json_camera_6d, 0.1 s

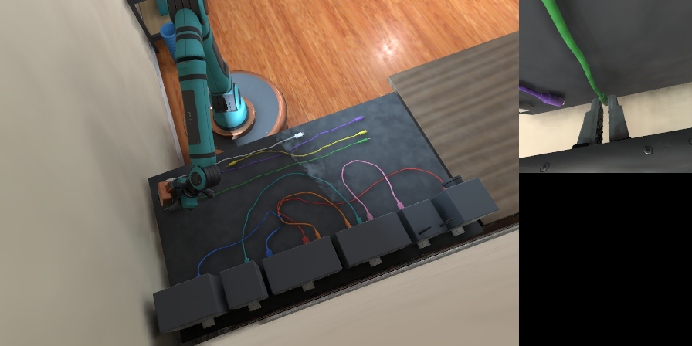R -328 123 1191, -65 50 57, 32 86 -39, 9. Camera 1133, -11 -38 -92
{"arm": {"position": [-0.328, 0.123, 1.191], "rotation": [0.687, 0.078, 0.723, 0.316, 0.863, -0.393], "gripper": 0.009}}

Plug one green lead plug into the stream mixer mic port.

{"arm": {"position": [-0.308, 0.115, 1.152], "rotation": [0.667, 0.030, 0.745, 0.397, 0.831, -0.389], "gripper": 0.000}}
